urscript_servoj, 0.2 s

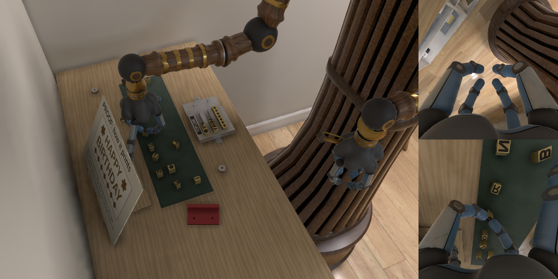R joints -17 18 19 79 -6 -96 -143, 668 -214 842, 0 0 -100, -78 63 0, 11, tips 0 -15 163, 145 0 159, 0 16 163, -145 0 159. L joints -5 -50 1 137 1 -87 94, 177 240 874, 0 0 -100, -1 -100 0, 34, tips 0 27 179, 27 0 179, 0 -27 178, -27 0 179. Torso joints 558. Base. Camera 826 638 1844, -27 -57 -78, -91 42 0
servoj([-0.2921, 0.3133, 0.3331, 1.3831, -0.1006, -1.6786, -2.4994]) # right
rq_move(241) # right
set_thumb([0.000, -0.015, 0.163]) # right
set_index([0.145, 0.000, 0.159]) # right
set_middle([0.000, 0.016, 0.163]) # right
set_ring([-0.145, 0.000, 0.159]) # right
servoj([-0.0866, -0.8731, 0.0228, 2.3996, 0.0192, -1.5235, 1.6335]) # left
rq_move(211) # left
set_thumb([0.000, 0.027, 0.179]) # left
set_index([0.027, 0.000, 0.179]) # left
set_middle([0.000, -0.027, 0.178]) # left
set_ring([-0.027, 0.000, 0.179]) # left
set_torso([0.558])
set_base([0.000, 0.000, 0.0000])

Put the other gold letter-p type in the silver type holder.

servoj([-0.2919, 0.3131, 0.3303, 1.4095, -0.1001, -1.7047, -2.4994]) # right
rq_move(255) # right
set_thumb([0.000, -0.009, 0.160]) # right
set_index([0.139, 0.000, 0.163]) # right
set_middle([0.000, 0.008, 0.159]) # right
set_ring([-0.138, 0.000, 0.164]) # right
rq_move(210) # left
set_middle([0.000, -0.027, 0.179]) # left
set_base([0.000, 0.000, 0.0003])
